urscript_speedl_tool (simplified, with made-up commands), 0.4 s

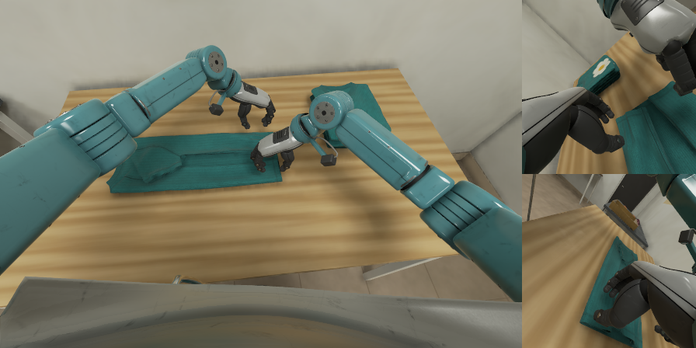R 30 530 333, 0 100 0, -100 0 7, 36, tips 15 21 124, 21 72 125, 4 73 125. L -14 518 474, 0 100 0, -96 0 -26, 36, tips 15 -21 125, 21 -73 125, 4 -73 126. Base. Camera 1401, 0 86 51, 100 0 0

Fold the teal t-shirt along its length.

right: speedl(in_tool([0.007, 0.041, 0.001, 0.00, 0.00, 0.00]), a=5)
right: rq_move(159)
right: set_thumb([0.000, 0.000, 0.000])
right: set_index([0.000, 0.000, 0.000])
right: set_middle([0.000, 0.000, 0.000])
left: speedl(in_tool([0.000, 0.000, 0.000, 0.00, 0.00, 0.00]), a=5)
left: rq_move(157)
left: set_thumb([0.000, 0.000, 0.000])
left: set_index([0.000, 0.000, 0.000])
left: set_middle([0.000, 0.000, 0.000])
set_base([0.006, -0.044, 0.000])
